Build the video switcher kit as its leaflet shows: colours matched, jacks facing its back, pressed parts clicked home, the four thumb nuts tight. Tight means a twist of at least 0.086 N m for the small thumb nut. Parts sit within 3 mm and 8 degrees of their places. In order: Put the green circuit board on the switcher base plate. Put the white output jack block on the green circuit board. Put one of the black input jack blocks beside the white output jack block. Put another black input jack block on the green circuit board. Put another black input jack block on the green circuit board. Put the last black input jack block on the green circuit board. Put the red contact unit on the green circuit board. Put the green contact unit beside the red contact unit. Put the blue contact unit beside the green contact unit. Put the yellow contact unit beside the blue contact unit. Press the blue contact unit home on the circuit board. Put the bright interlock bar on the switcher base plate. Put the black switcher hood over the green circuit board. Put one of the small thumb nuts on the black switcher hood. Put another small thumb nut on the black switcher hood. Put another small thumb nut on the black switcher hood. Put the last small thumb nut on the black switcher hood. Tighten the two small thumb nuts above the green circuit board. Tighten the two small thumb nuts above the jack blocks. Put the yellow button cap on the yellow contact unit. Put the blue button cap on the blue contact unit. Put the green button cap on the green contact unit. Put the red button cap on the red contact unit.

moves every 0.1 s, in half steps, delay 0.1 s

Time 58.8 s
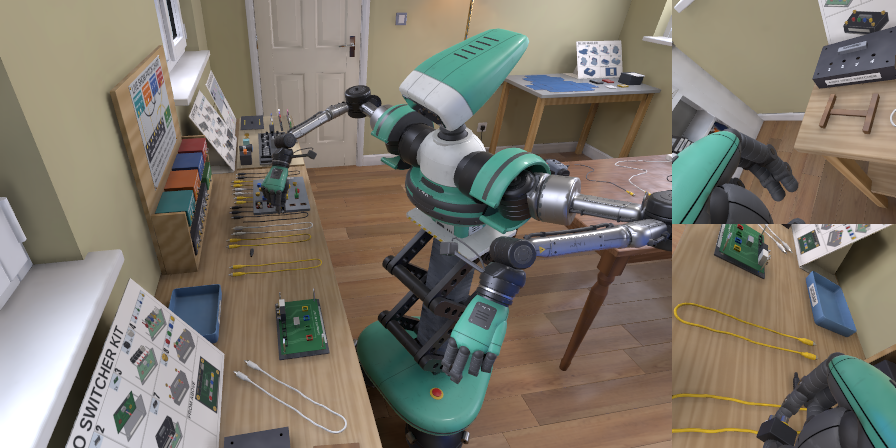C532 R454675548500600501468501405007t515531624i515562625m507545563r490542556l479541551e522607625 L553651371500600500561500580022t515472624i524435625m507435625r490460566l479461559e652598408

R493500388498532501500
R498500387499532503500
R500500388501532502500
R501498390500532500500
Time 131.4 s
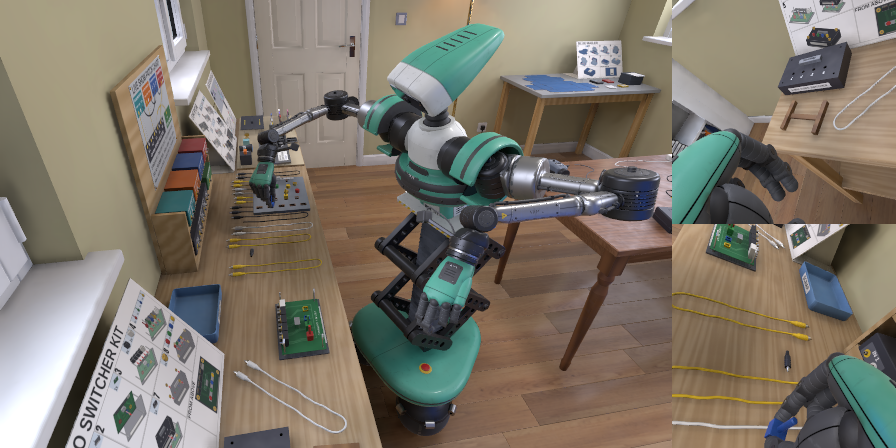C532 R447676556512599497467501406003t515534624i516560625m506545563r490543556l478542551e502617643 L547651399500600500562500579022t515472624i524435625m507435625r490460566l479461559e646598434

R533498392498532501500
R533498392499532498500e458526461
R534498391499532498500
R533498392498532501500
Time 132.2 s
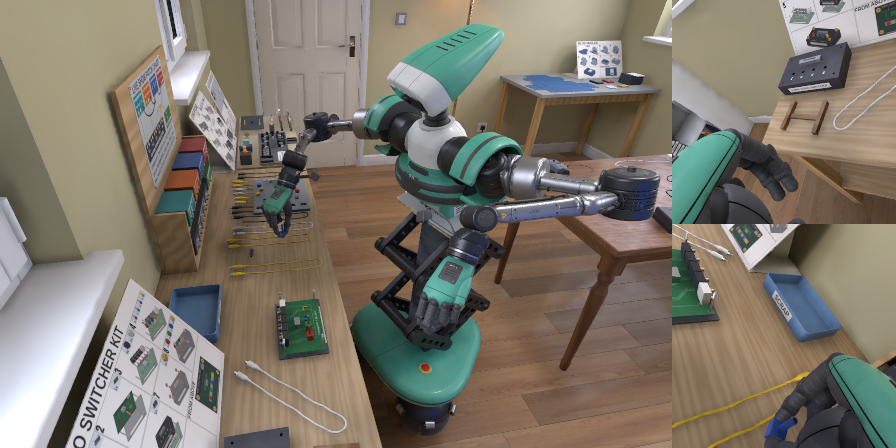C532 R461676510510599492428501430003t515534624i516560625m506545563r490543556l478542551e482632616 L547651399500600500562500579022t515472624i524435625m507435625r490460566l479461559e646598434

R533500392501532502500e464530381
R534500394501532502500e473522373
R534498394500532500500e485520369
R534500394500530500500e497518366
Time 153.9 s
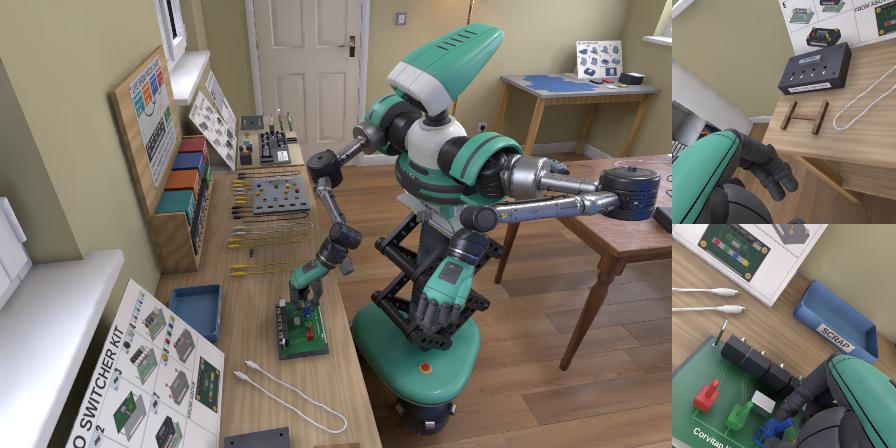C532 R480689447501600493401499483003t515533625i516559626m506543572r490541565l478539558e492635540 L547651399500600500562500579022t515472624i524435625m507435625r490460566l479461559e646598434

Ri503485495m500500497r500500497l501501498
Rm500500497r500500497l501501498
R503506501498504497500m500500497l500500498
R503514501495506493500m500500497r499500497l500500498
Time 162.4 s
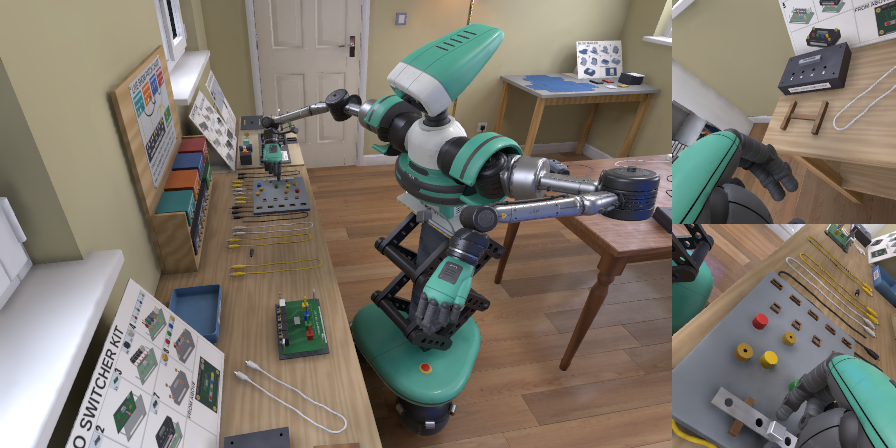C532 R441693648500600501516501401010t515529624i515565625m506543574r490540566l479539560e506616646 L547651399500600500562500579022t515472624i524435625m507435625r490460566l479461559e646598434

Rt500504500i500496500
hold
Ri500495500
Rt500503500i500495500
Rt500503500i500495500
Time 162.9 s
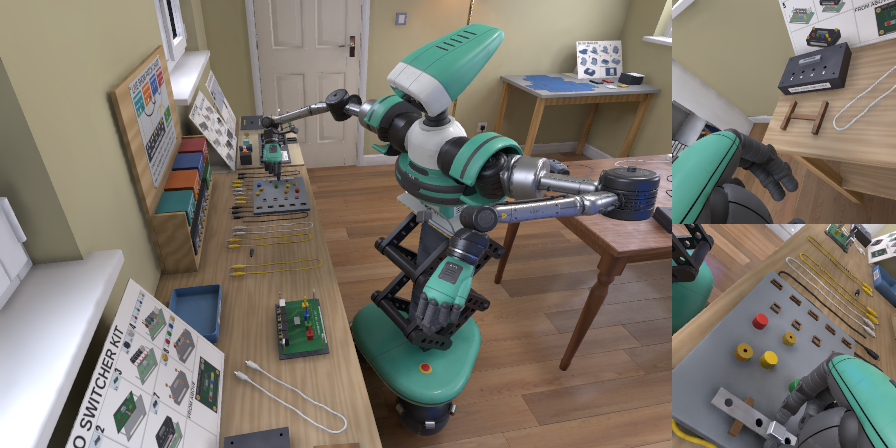C532 R441693648500600501516501401004t515533624i516560625m506543574r490540566l479539560e506616646 L547651399500600500562500579022t515472624i524435625m507435625r490460566l479461559e646598434

Rt500503500i501495500
Rt500501500i500497499
Rt501507498i502492497m500501499r500500498l500501498
Rt501512496i502487495m500500497r500500497l501500497
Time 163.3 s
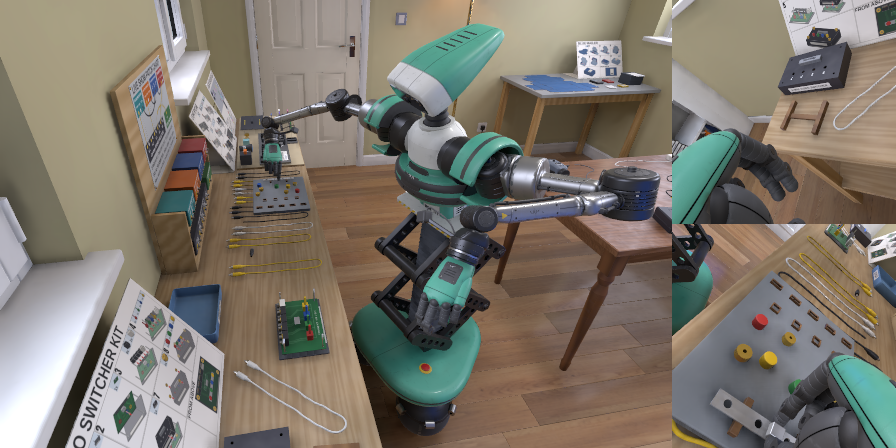C532 R441693648500600501516501401002t515534624i516557626m506543574r490540566l479539559e506616646 L547651399500600500562500579022t515472624i524435625m507435625r490460566l479461559e646598434

Rt501514495i502487495l501500497
R500490500t501514495i502486495m500500497r500500497l501500497
R500474500m500500497r500500497
R500452500t502513496m500500497r500500497l500500498
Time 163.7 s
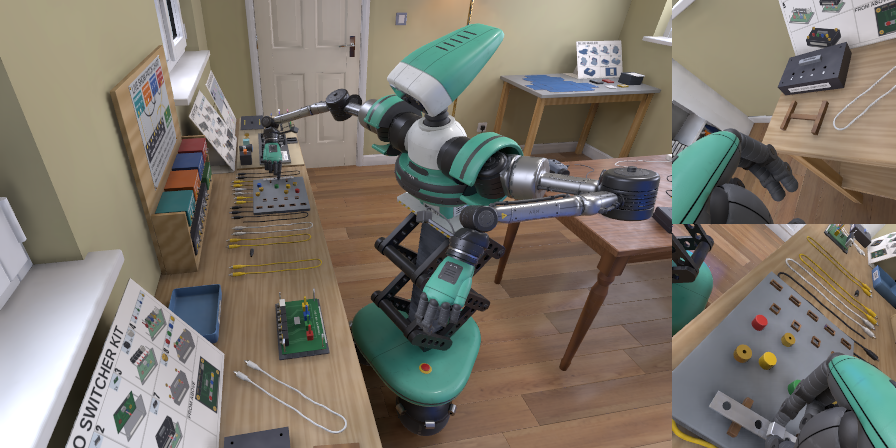C532 R441691649500600501516501401000t515535624i516557625m507544570r490540562l479539556e507616647 L547651399500600500562500579022t515472624i524435625m507435625r490460566l479461559e646598434

R500432500m500500497r500500497l500500498
R503428501
R502436499m500500497r500501497l500501498
R500456500
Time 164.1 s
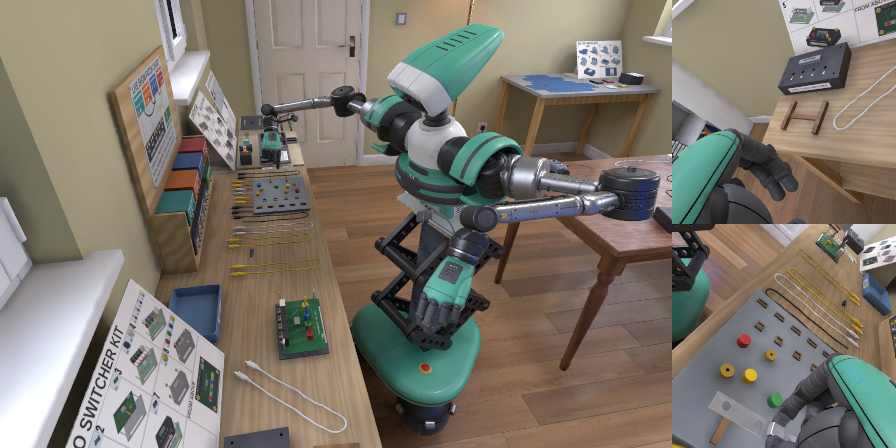C532 R442677648500600501516501401000t515535624i516556625m507544567r490540559l479540553e511613649 L547651399500600500562500579022t515472624i524435625m507435625r490460566l479461559e646598434

Rm500500497l500501498
R500496500
Rm500501498r499501499l500501499
hold
hold
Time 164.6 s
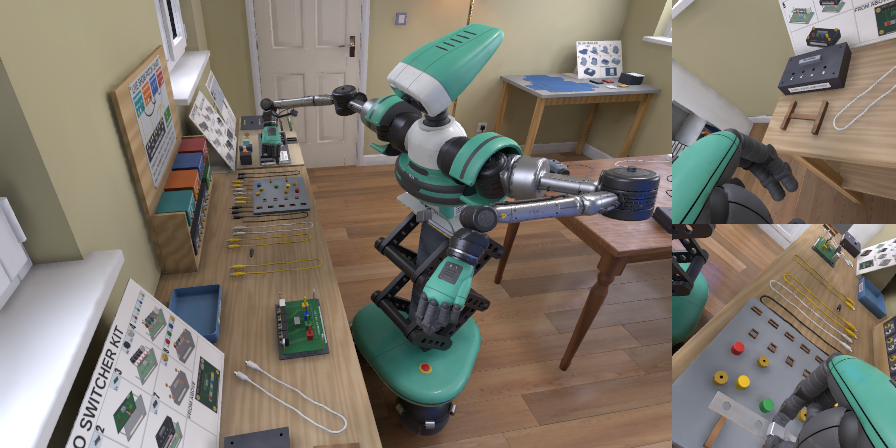C532 R442674648500600501516501401001t515535624i516556625m507545564r490541557l478541551e511613649 L547651399500600500562500579022t515472624i524435625m507435625r490460566l479461559e646598434

Rm500501499r500502499l500501499
B502507497
B506520491
B511534485
B514545481
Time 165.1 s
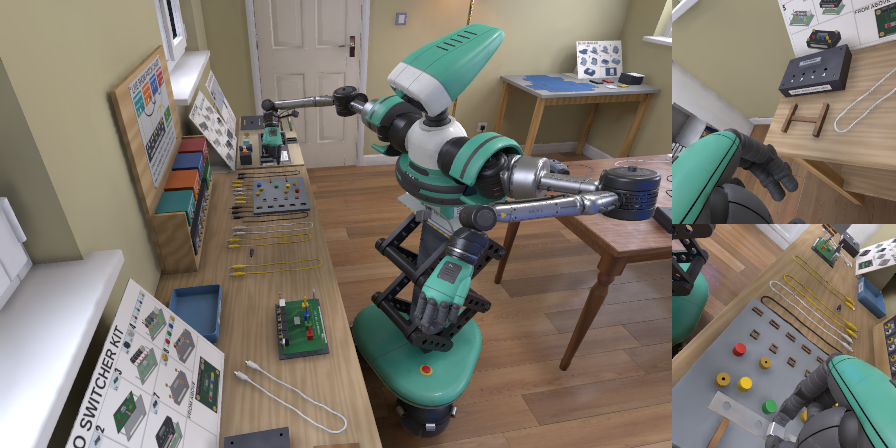C532 R443676648500600500514500401001t515535624i516556625m507546563r490543556l478542551e513613646 L545650397500600499563501578022t515472624i524435625m507435625r490460566l479461559e646598429

B517553478
B519557475
B519557475
B517553477
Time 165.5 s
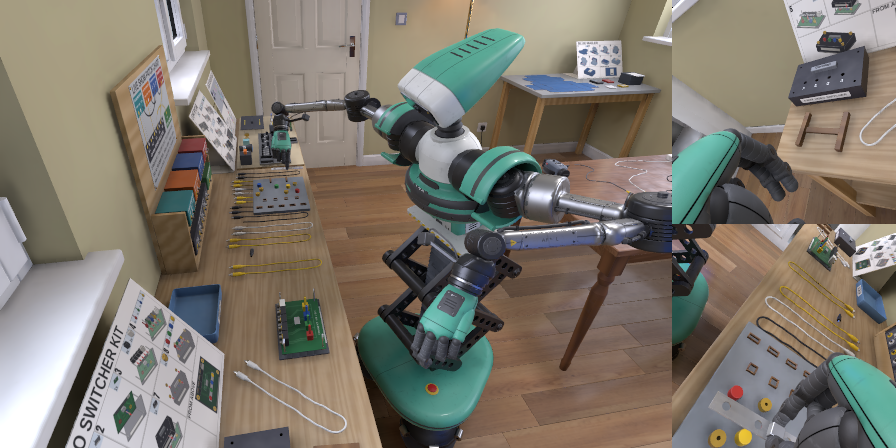C532 R454674633500600501508501400001t515535624i516556625m507546563r490543556l478542550e524613629 L541652376500600500567500574022t515472624i524435625m507435625r490460566l479461559e642598404

B514546480
B511535485
B507521491
hold
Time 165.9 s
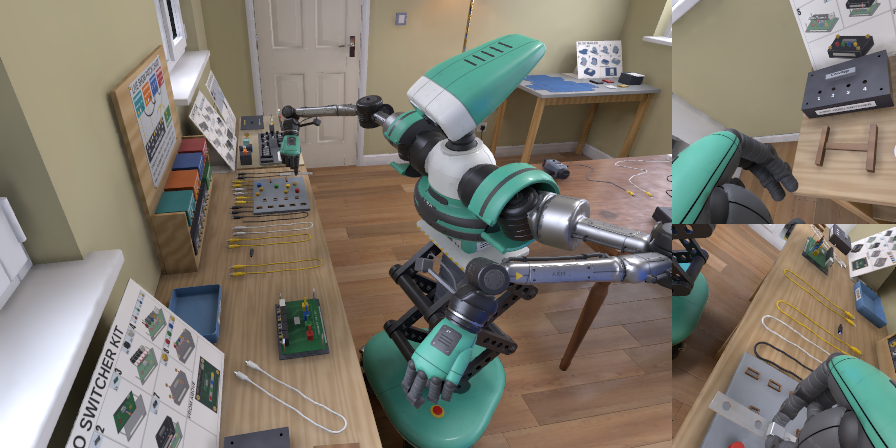C532 R464674619500600501502501400001t515535624i516556625m507546563r490543556l478542550e533613611 L534652358500600501572500570022t515472624i524435625m507435625r490460566l479461559e637598379

hold
hold
hold
hold
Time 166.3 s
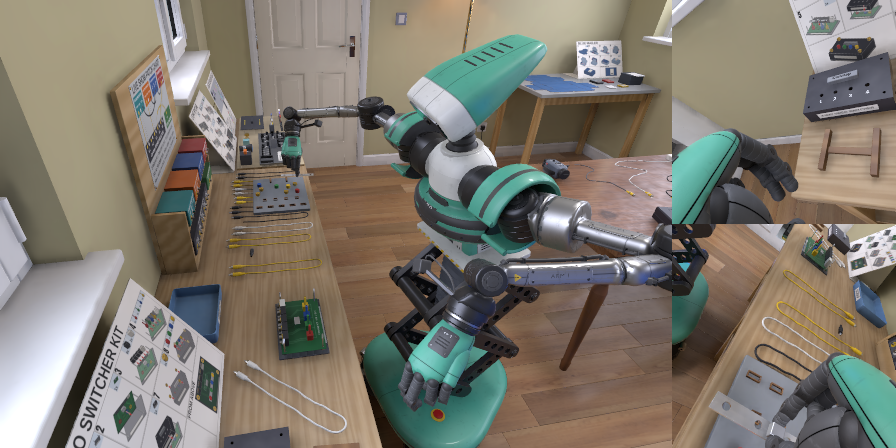C532 R464675620500600500502500400001t515535624i516556625m507546563r490543556l478542550e533613611 L533651359500600500572500569022t515472624i524435625m507435625r490460566l479461559e637598379

Rt503514496i502487495
hold
hold
hold
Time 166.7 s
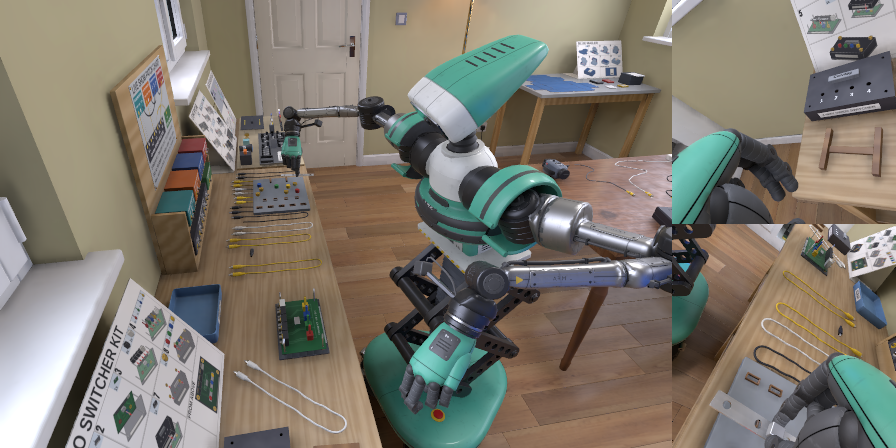C532 R464674619500600501502501400001t515535624i516557625m507546563r490543556l478542550e533613611 L534652358500600500572500569022t515472624i524435625m507435625r490460566l479461559e637598378

hold
R496498469500506500500
R491500441500514500500
R489500428500516500500
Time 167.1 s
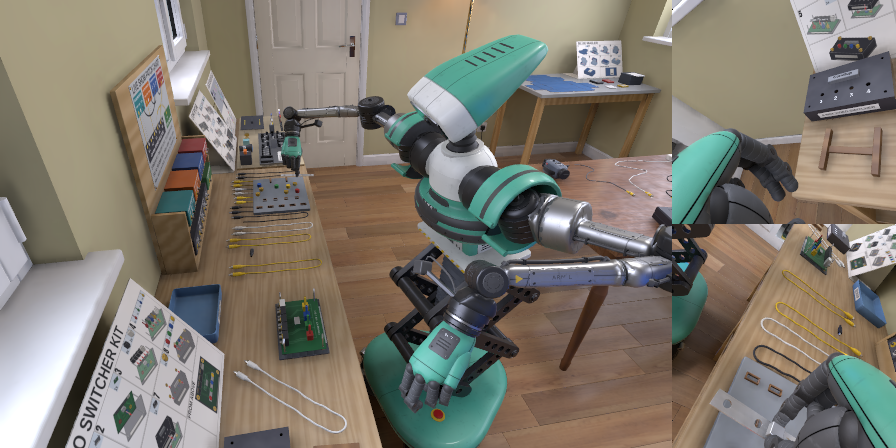C532 R463675616500600501499501400001t515535624i516557625m507546563r490543556l478542550e536612612 L534651358500600500572500569022t515472624i524435625m507435625r490460566l479461559e637598379

R489500425498518501500
R489500410498522501500
R488502399498524501500
R490500390498526501500
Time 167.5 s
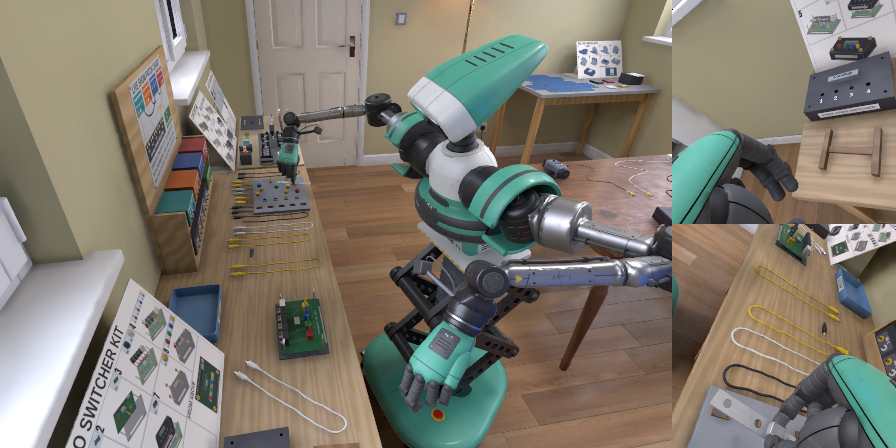C532 R461675601500600501487501401001t516535624i516557625m507546563r490543556l478542550e540610613 L534651358500600500572500569022t515472624i524435625m507435625r490460566l479461559e637598379

R491500389497526499500
R493502388497526499500
R494502390498526501500
R497500390498526501500
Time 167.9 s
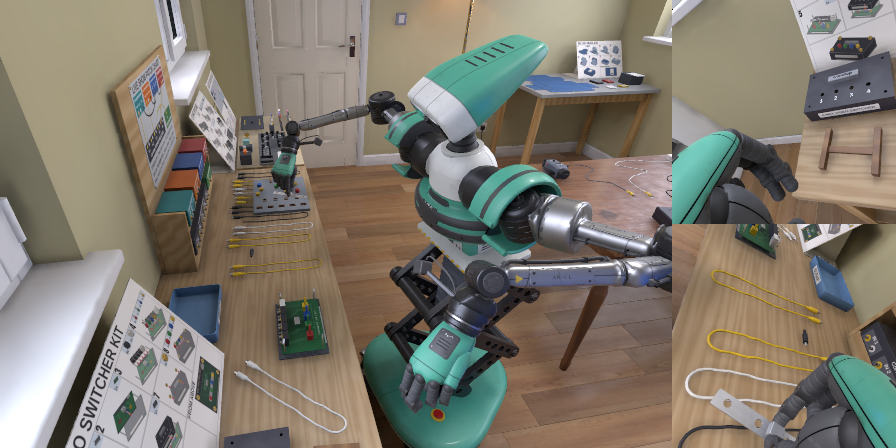C532 R459676578501600500468501405001t516535624i516557625m507546563r490543556l478542550e543609613 L534651358500600500572500569022t515472624i524435625m507435625r490460566l479461559e637598379

R499500389498526501500
R500500388498526501500
R503502388498526501500
R504502390498526501500
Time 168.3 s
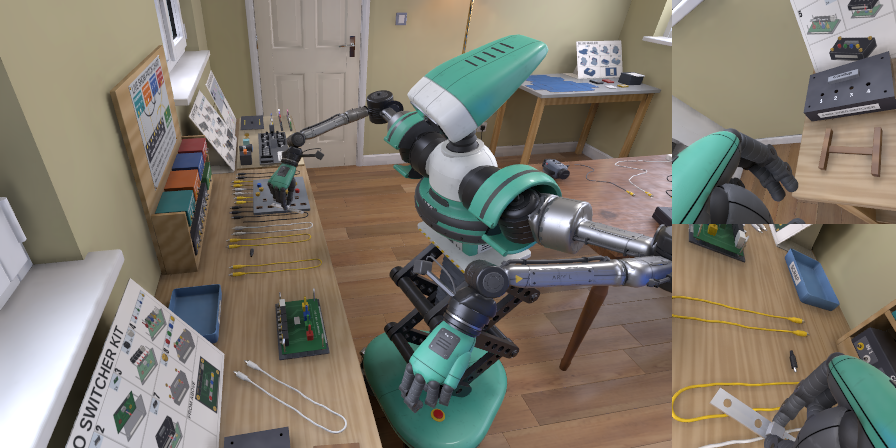C532 R459676552501600500449501414001t516535624i516557625m507546563r490543556l478542550e539608612 L534651358500600500572500569022t515472624i524435625m507435625r490460566l479461559e637598379

R506502389497526499500
R509500389497528499500
R511500390498528501500
R513500389498526501500
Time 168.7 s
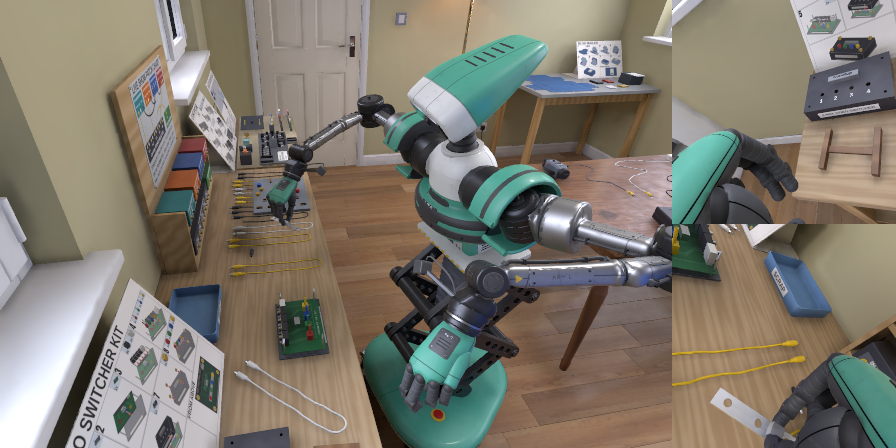C532 R460677528501600499433500425001t516535624i516557625m507546563r490543556l478542550e528613609 L534651358500600500572500569022t515472624i524435625m507435625r490460566l479461559e637598379

R514502390498526501500
R515502392498528501500e422538447
R518502393500528500500e417534436
R520500391500526500500e418540423
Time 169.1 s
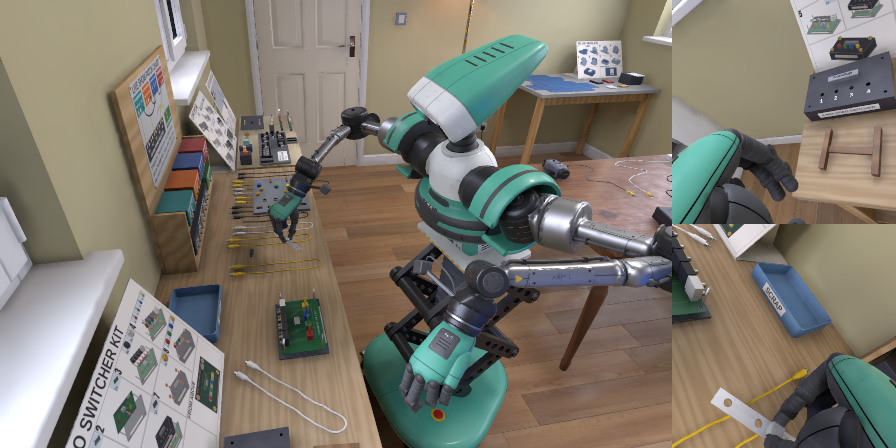C532 R463678505501600499420500440001t516535624i516557625m507546563r490543556l478542550e512622598 L534651358500600500572500569022t515472624i524435625m507435625r490460566l479461559e637598379

R523502392500526500500e421546411
R525502392498528501500e428542399
R527504394498528501500
R529502395498526501500
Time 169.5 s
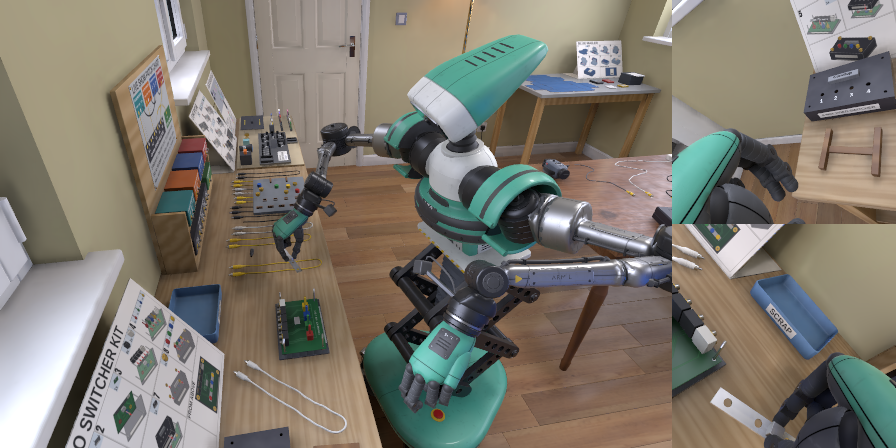C532 R468678482500600498410499456001t516535624i516557625m507546563r490543556l478542550e496631577 L533651358500600500572500569022t515472624i524435625m507435625r490460566l479461559e637598379

R531502394500526500500
R532502395500524500500e466524370
R531500401500524500500t501514495e480516376
R530500416498520501500e492512394
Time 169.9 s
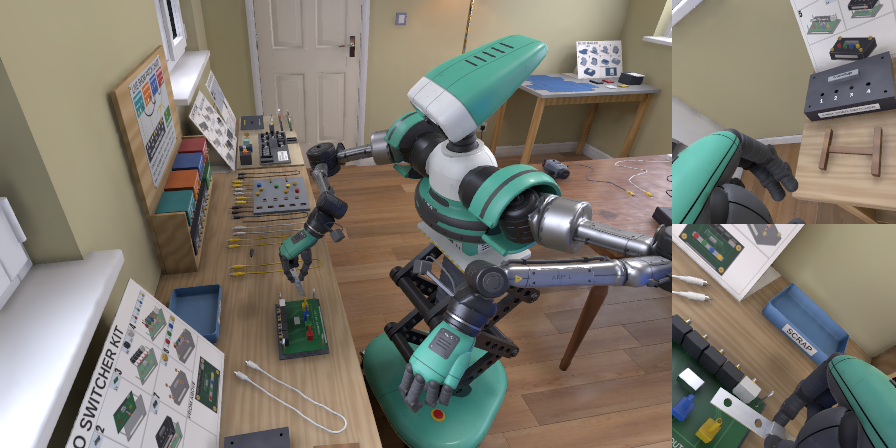C532 R473679463500600498404499472001t516535624i516557625m507546563r490543556l478542550e490636556 L534652358500600500572500569022t515472624i524435625m507435625r490460566l479461559e637598379

R525500431498516501500e500508412
R522502441500514500500
R520502445500514500500
R514500464
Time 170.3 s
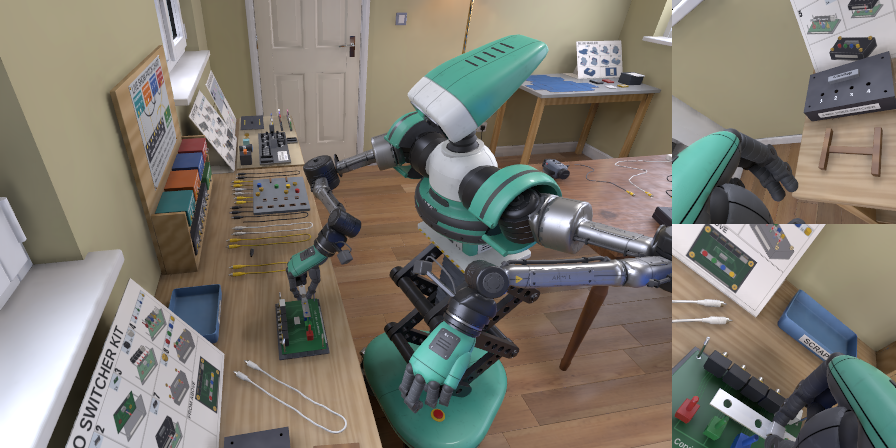C532 R479679445499600498401499486001t515535624i516557625m507546563r490543556l478542550e490638532 L534651358500600500572500569022t515472624i524435625m507435625r490460566l479461559e637598379

hold
hold
hold
R502504503500496500500
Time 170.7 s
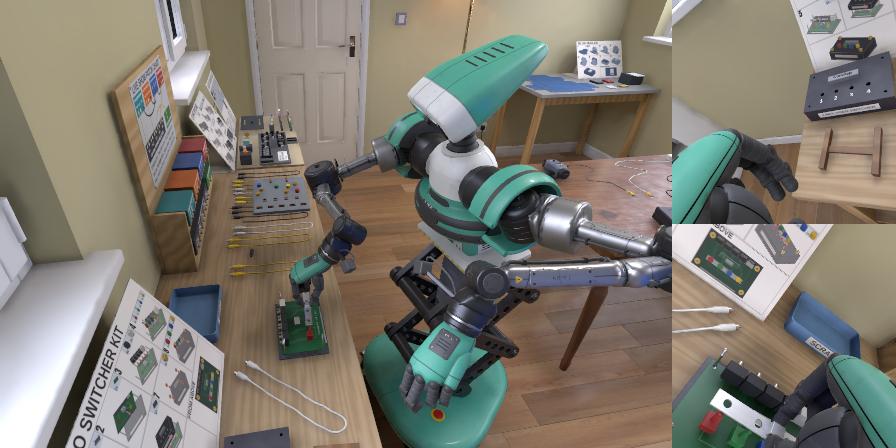C532 R481679442499600498401499488001t515535624i516557625m507546563r490543556l478542550e490638530 L534651358500600500572500569022t515472624i524435625m507435625r490460566l479461559e637598379

R502508503503494501500
R501514504
R499516503
R500518500
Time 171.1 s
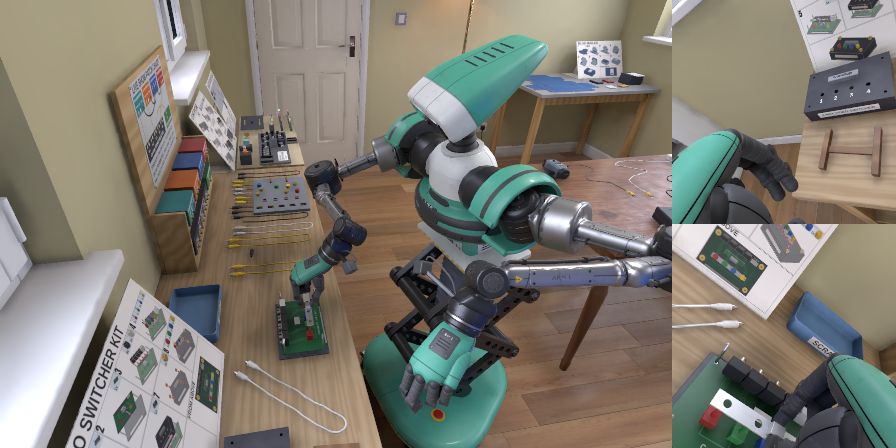C532 R481681443499600499401499486001t515535624i516557625m507546563r490543556l478542550e490639531 L534652358500600500572500569022t515472624i524435625m507435625r490460566l479461559e637598379

R500514500
R500508500
hold
hold
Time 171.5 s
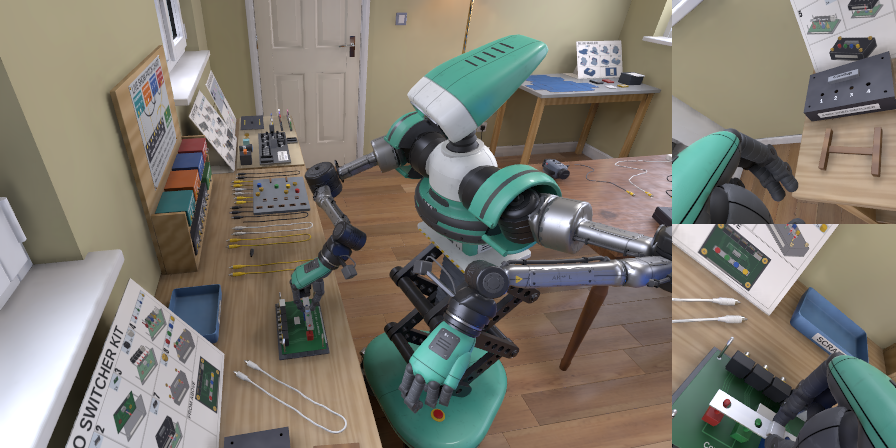C532 R481684443499600499401499486001t515535624i516557625m507546563r490543556l478542550e491640531 L534652358500600500572500569022t515472624i524435625m507435625r490460566l479461559e637598379

hold
R501514502
R501526502
R500528500
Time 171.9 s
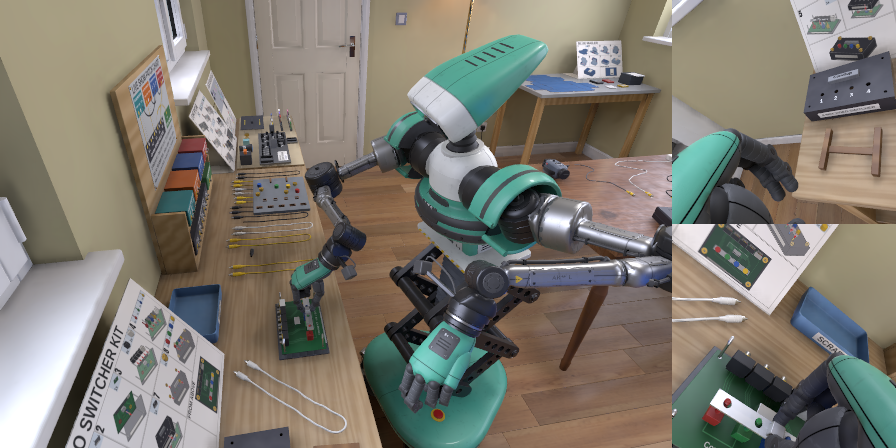C532 R481685443499600499401499486001t515535624i516557625m507546563r490543556l478542550e491641532 L534651358500600500572500569022t515472624i524435625m507435625r490460566l479461559e637598379

R500520500e500502500
hold
hold
R501500502
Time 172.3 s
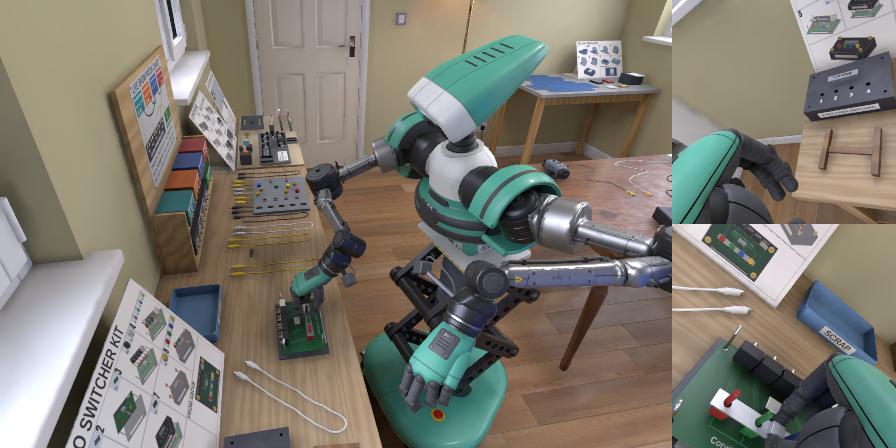C532 R481690443499600499401499486001t515535624i516557625m507546563r490543556l478542550e491642532 L534652358500600500572500569022t515472624i524435625m507435625r490460566l479461559e637598379

hold
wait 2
Rt500507498i501493498 Lt500502500i500498500m500498500
Rt500501500i500499500
Rt500499500i500501500
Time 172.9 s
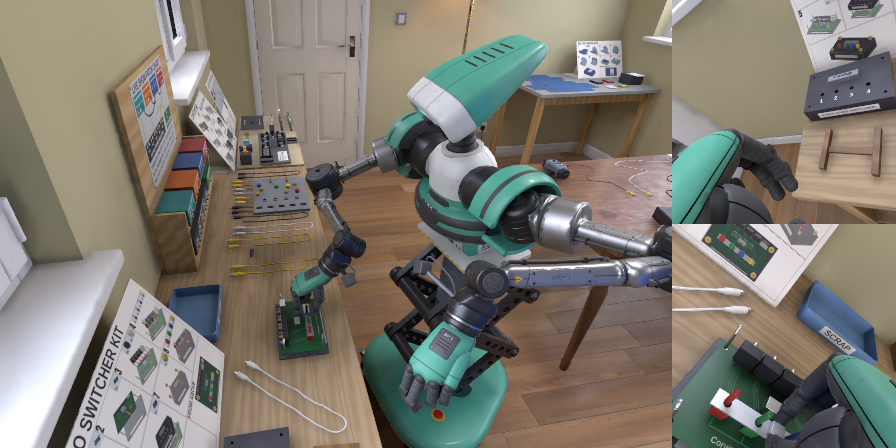C532 R481690443499600499401499486001t515535624i516558626m507546563r490543556l478542550e491642532 L534652358500600500572500569024t515473624i524434625m507434625r490460566l479461559e637598379

R500500500t500498500i500501500
Rt500498500i500502500
Rt500497500i500503500
Rt500495500i499506499m500498503r500498503l500498503
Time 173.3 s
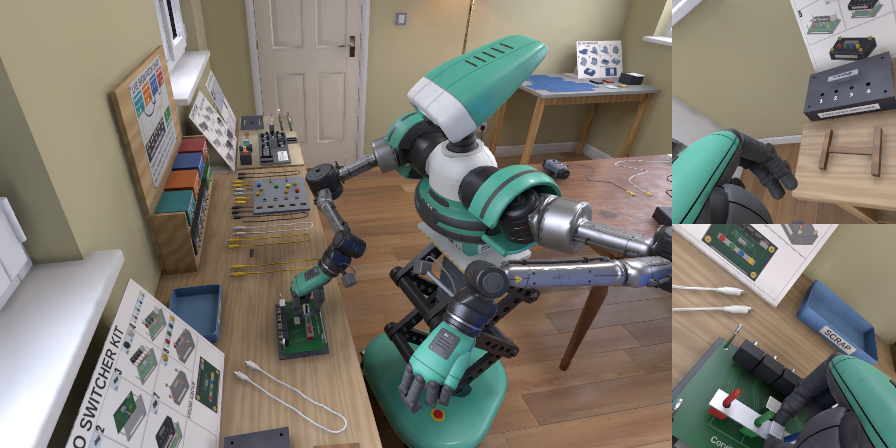C532 R481690443499600499401499486005t515532624i516560626m507546563r490543556l478542550e492642532 L534651358500600500572500569026t515474624i524433625m507433625r490460566l479461559e637598379

Rt500497500m500499503r500497504l500499503
Rt500498500i499503500m500500505r500498506l501498506
Rm500500504l501499503
Rm500497505l501498503
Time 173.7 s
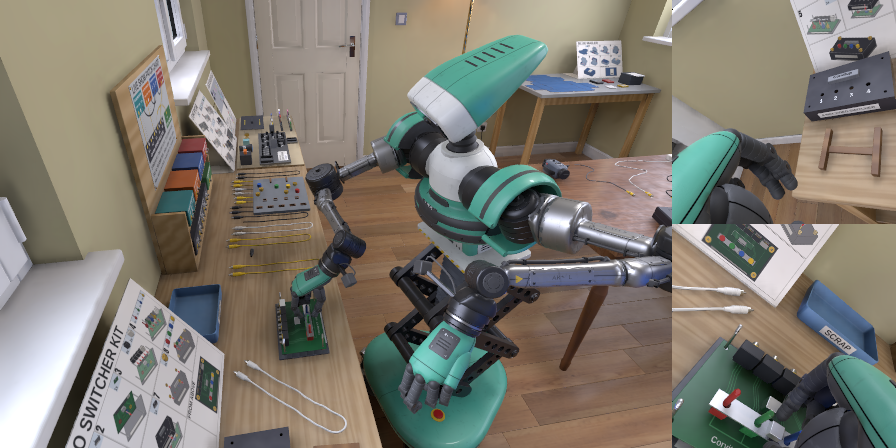C532 R481690443499600499401499486011t515529624i515565625m507545567r490540561l478540555e492642532 L534651358500600500572500569026t515474624i524433625m507433625r490460566l479461559e637598379

Rm499498505r500500502l501499503
R500486500r500500502 L489504498500502500500
R499462503r500500502 L465512492500508500500
R492442513m500501502r500500502l500500501 L439520486500514500500
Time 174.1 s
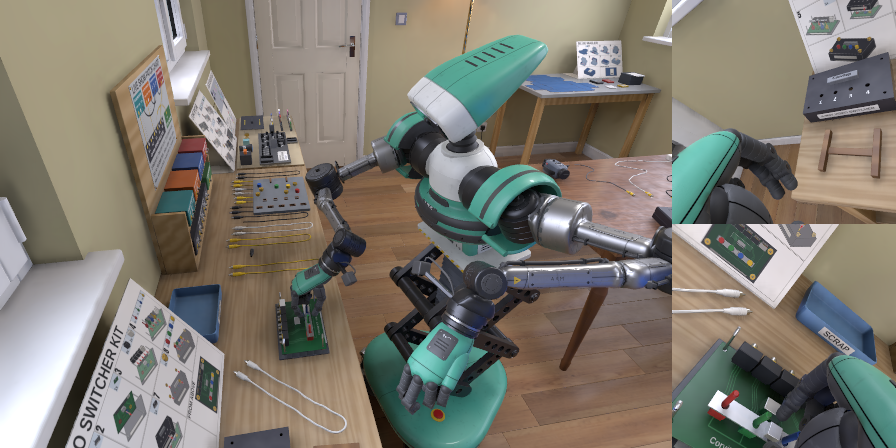C532 R481686443499600499401499486010t515529624i515565626m506542572r490540564l479539559e491641532 L530653357500600500574500568026t515474624i524433625m507433625r490460566l479461559e634600376

R477432533 L416528480500520500500
R461440556500502500500e486468553 L403532479498524501500
R447460575500504500500m500501501e490472573 L400534479498524501500
R442472584500506500500e495480584 L399534477498524501500
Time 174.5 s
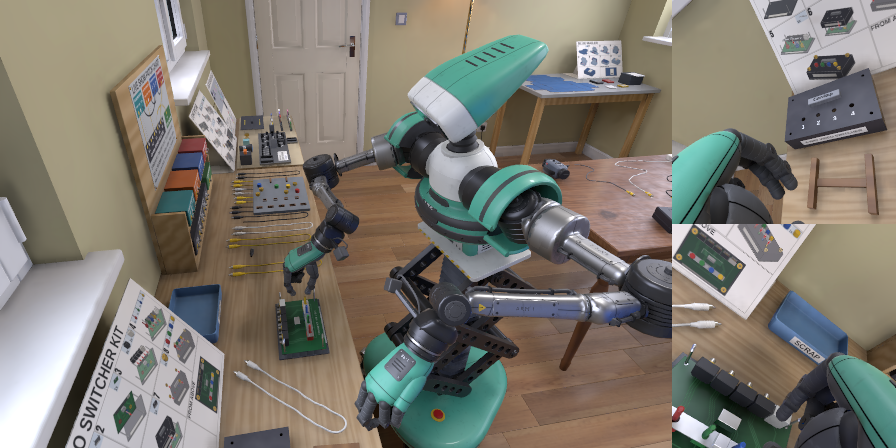C532 R475675451499600499401498487010t515529624i515565626m506543573r490540566l479539559e489636538 L514659353500600501582499557026t515474624i524433625m507433625r490460566l479461559e622609369

R440478590e501484587 L399536477498524501500
R440478590502504499500e509482586 L396534477498524501500
R442478591502504499500e515480585 L396534477498524501500
R446478594500504500500e521482583 L399534477498524501500
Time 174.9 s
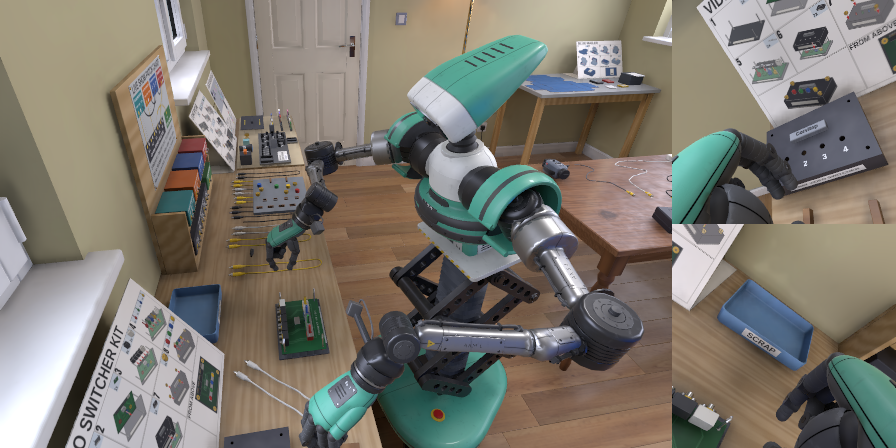C532 R462670470499600499400499490010t515529624i515565626m506544574r490540566l479539559e489632556 L493666349501600501591499541026t515474624i524433625m507433625r490460566l479461559e602623366

R452478596500506500500e525480582 L399536477497524502500
R459478599e531476583 L401532476498522504500
R466476602502504499500e537474581 L404532477498522504500
R475476605502506499500e544474581 L420530482498518501500
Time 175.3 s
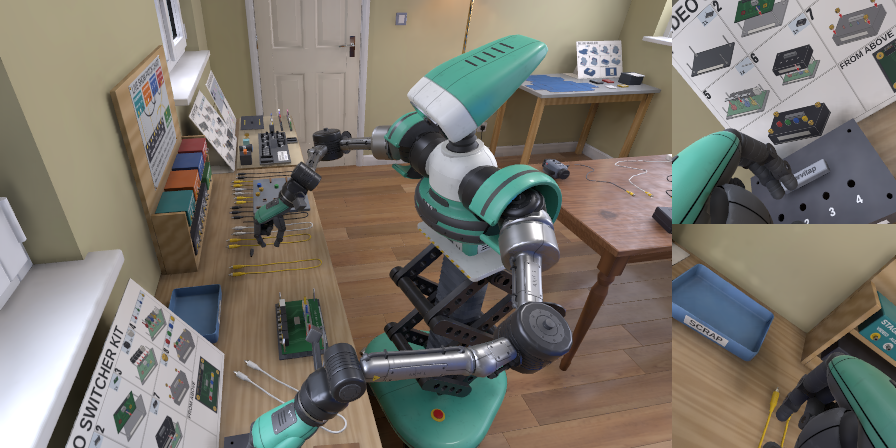C532 R452665493499600499400499494010t515529624i515565626m506544574r490540566l479539559e497627579 L469675343500600501597499523026t515474624i524433625m507433625r490460566l479461559e573632372

R483476606500506500500 L443526488497512502500
R493478607500504500500 L470518492497508502500
R501476607500504500500 L488506494
R508476606502506499500 L498500497
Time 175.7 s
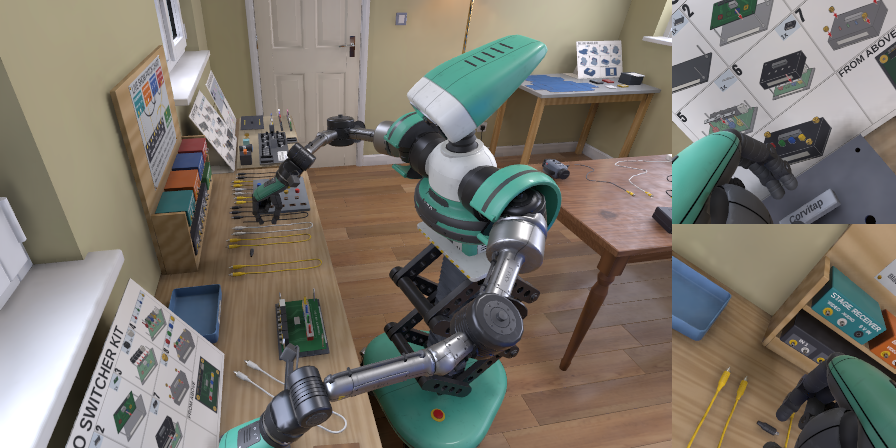C532 R450660516499600499400499497010t515529624i515565626m506544574r490540566l479539559e509621596 L461679342500600501599500516026t515474624i524433625m507433625r490460566l479461559e562632377

R515478606
R520480606501504497500
R520478606499504498500
R521478604500504500500
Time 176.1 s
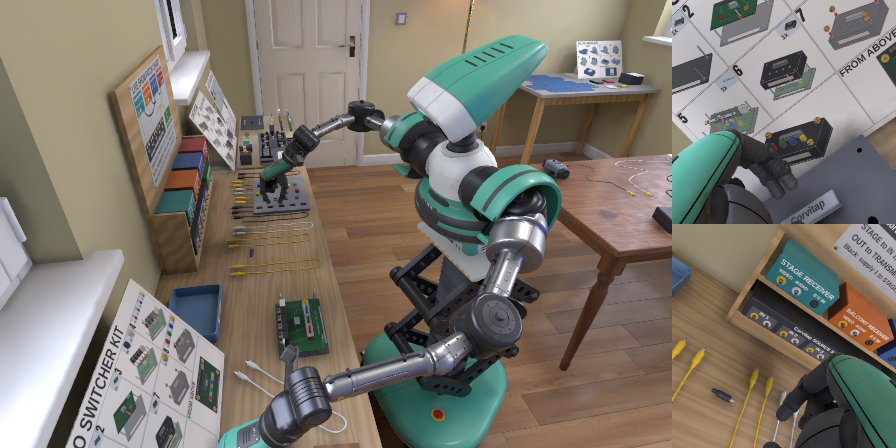C532 R453656539500600499400500501010t515529624i515565626m506544574r490540566l479539559e528612609 L461679342500600500599500516026t515474624i524433625m507433625r490460566l479461559e562632377

R521478600500504500500
R518482585502504499500e581474522
R513486564502504499500e557488512
R508492540
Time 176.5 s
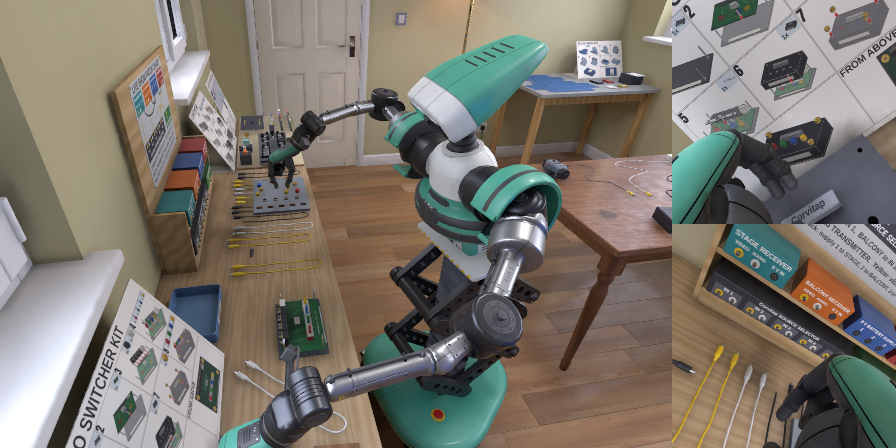C532 R457652555500600499400500503010t515529624i515565626m506544574r490540566l479539559e543606613 L461679341500600500599500516026t515474624i524433625m507433625r490460566l479461559e562632377

hold
R501498504
hold
R500500500
hold
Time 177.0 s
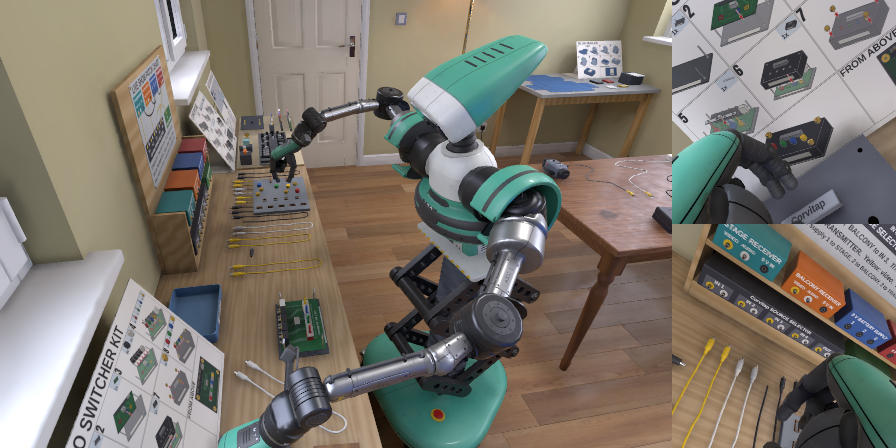C532 R457652559500600500400500504010t515529624i515565626m506544574r490540566l479539559e547605614 L461679341500600500599500516026t515474624i524433625m507433625r490460566l479461559e562632377

hold
hold
R501500497
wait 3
L500514500
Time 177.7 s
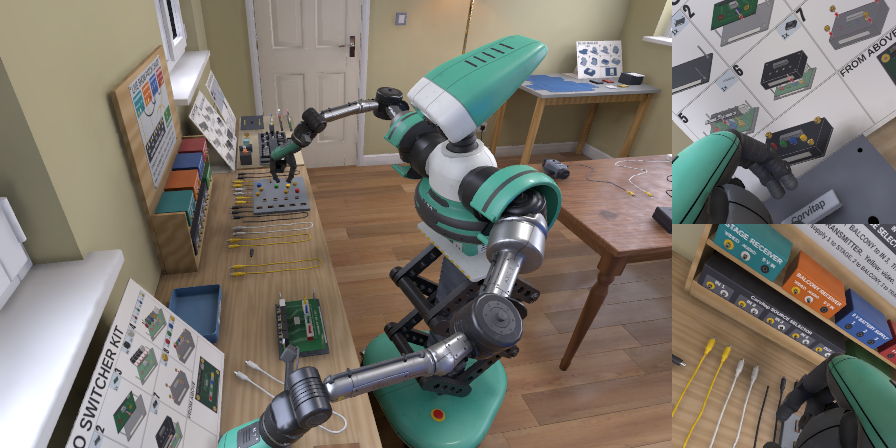C532 R457652558500600500400500504010t515529624i515565626m506544574r490540566l479539559e547605614 L461679341500600500599500516026t515474624i524433625m507433625r490460566l479461559e562632377

L500530500500498500500
L501536502
L500530500
L500524500
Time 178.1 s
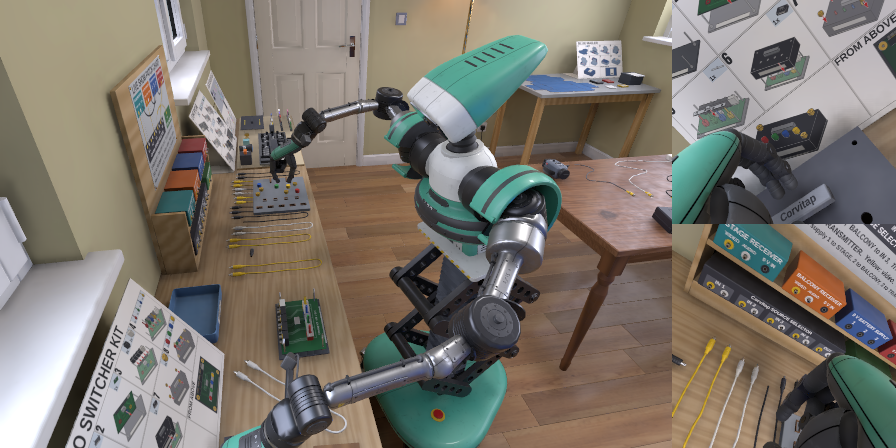C532 R457652558500600500400500504010t515529624i515565626m506544574r490540566l479539559e547605614 L461686341500600500599500517026t515474624i524433625m507433625r490460566l479461559e562635378

R501500502 L500520500
L500510500
L500502500
hold
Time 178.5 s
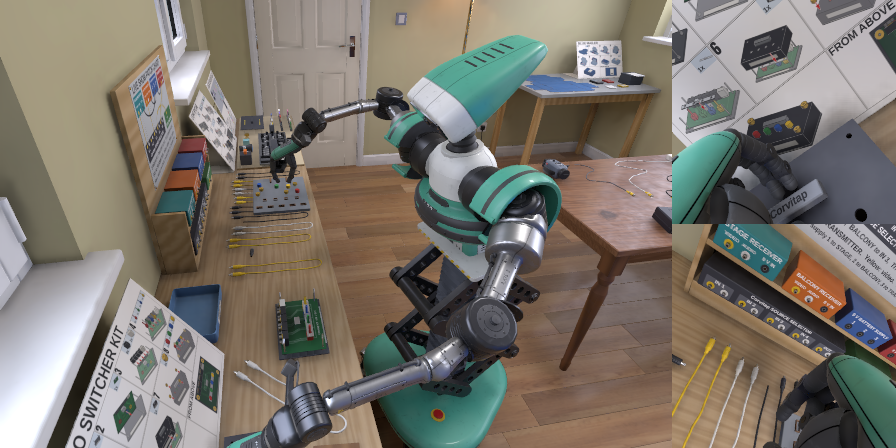C532 R457652559500600500400500504010t515529624i515565626m506544574r490540566l479539559e547605614 L461688342500600500599500517026t515474624i524433625m507433625r490460566l479461559e561636379

hold
Lt500495500i500504500m500504500
hold
Lt500495500i500504500m500504500
Lt500496500i500504500m500505500
Lt500496500i500504500
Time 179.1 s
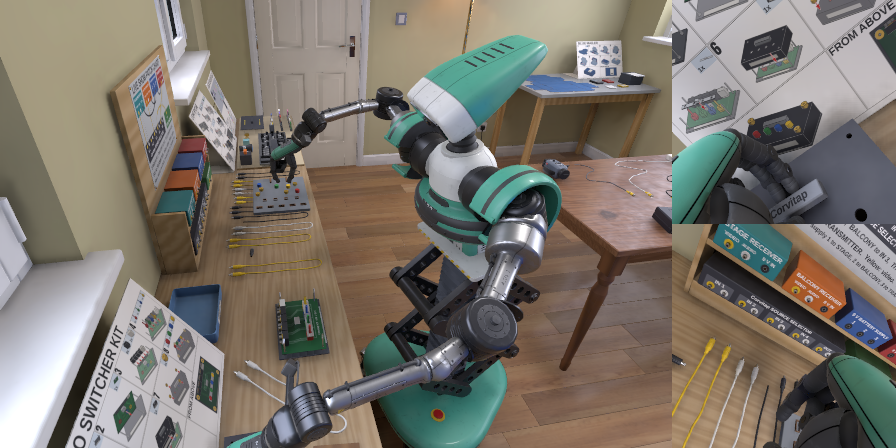C532 R457652559500600500400500504010t515529624i515565626m506544574r490540566l479539559e547605614 L461688342500600500599500517017t515469624i524437625m507437625r490460566l479461559e561636378

Lt500496500i500504500m500505500
Lt500499500i500499500m500501500
Lt501492497i499503499m499504498r500500499
Lt501483494i499507497m499507496r500500497l500500497
Lt502479492i498510497m499510495
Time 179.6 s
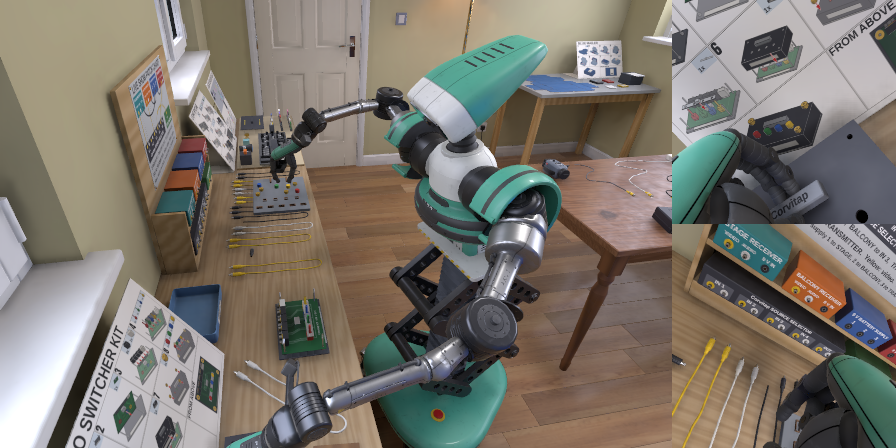C532 R457652559500600500400500504010t515529624i515565626m506544574r490540566l479539559e547605614 L461688342500600500599500517013t515467624i523439625m506439625r490460566l479461559e561636378

L500492500r500500497
L500478500r500500497l501499498
L500466500l501499498
L501460502r500500497l500499498
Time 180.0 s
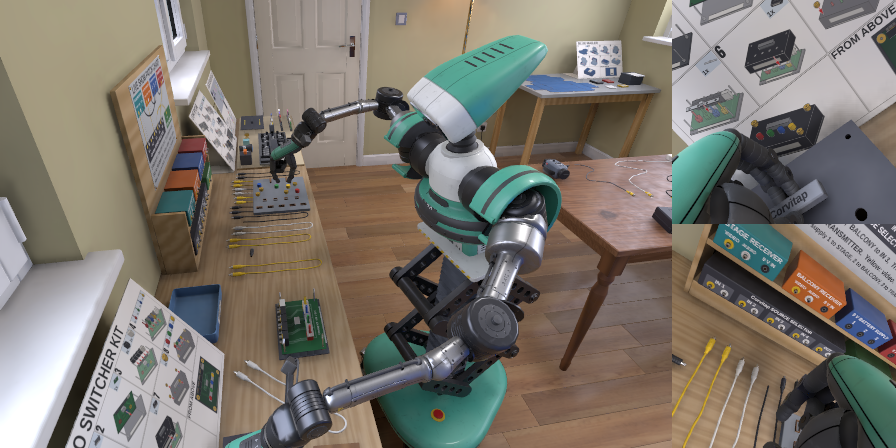C532 R457652559500600500400500504010t515529624i515565626m506544574r490540566l479539559e547605614 L461685341500600500599500517011t515465624i523440625m506440625r490460561l479460555e562635378

L501468502
L500482500r500500497l500500498
hold
Lr500499498l500499498
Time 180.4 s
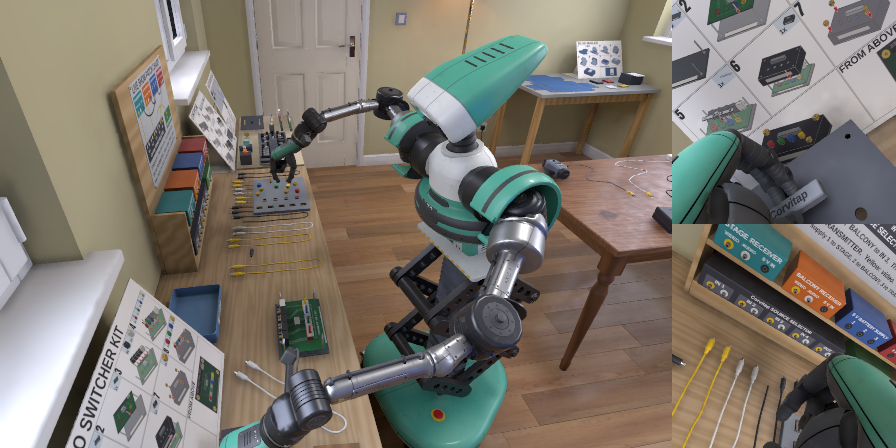C532 R457652559500600500400500504010t515529624i515565626m506544574r490540566l479539559e547605614 L461681341500600500599500517011t515465624i523440625m506440625r490460558l479459553e562633377

hold
L501484502
L501462504t501481493r499499499l500500499e503482493
L505446518e514478485
L514442544
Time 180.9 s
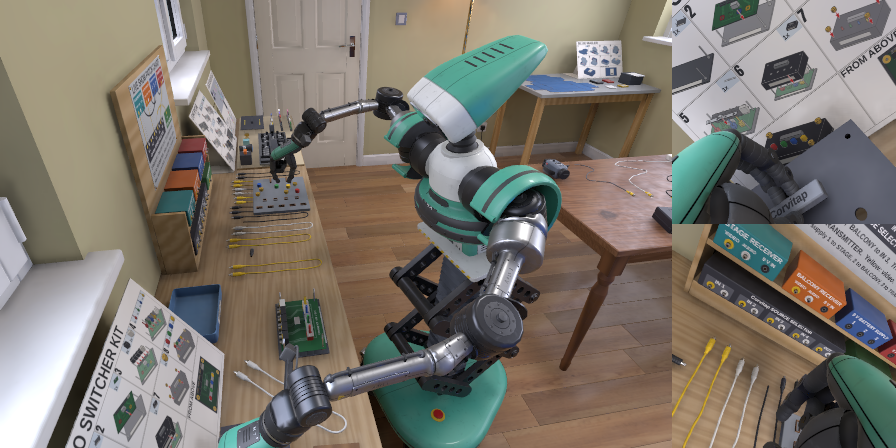C532 R457652559500600500400500504010t515529624i515565626m506544574r490540566l479539559e547605614 L461678342500600500599500517011t515465624i523440625m506440625r490459557l478458552e562632377

L523456572501502497500r500499499
L527478591
L529496602502502499500
L530500603
